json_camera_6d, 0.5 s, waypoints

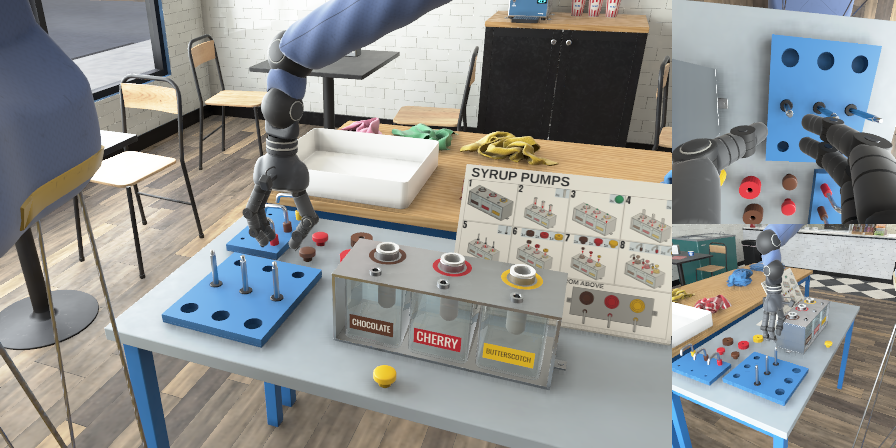R -111 26 1239, -5 91 41, -93 -20 32, 39, tips 0 -31 176, 15 30 178, -15 30 178. Base. Camera 727, -2 -90 -44
{"arm": {"position": [-0.111, 0.026, 1.239], "rotation": [-0.375, 0.363, -0.853, -0.926, -0.196, 0.324], "gripper": 0.039, "thumb": [0.000, -0.031, 0.176], "index": [0.015, 0.030, 0.178], "middle": [-0.015, 0.030, 0.178]}, "base": [0.000, 0.000, 0.000]}

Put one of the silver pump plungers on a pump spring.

{"arm": {"position": [-0.120, 0.046, 1.251], "rotation": [-0.376, 0.362, -0.853, -0.925, -0.201, 0.322], "gripper": 0.039, "thumb": [0.000, -0.031, 0.176], "index": [0.015, 0.031, 0.178], "middle": [-0.015, 0.031, 0.178]}, "base": [0.000, 0.000, 0.001]}
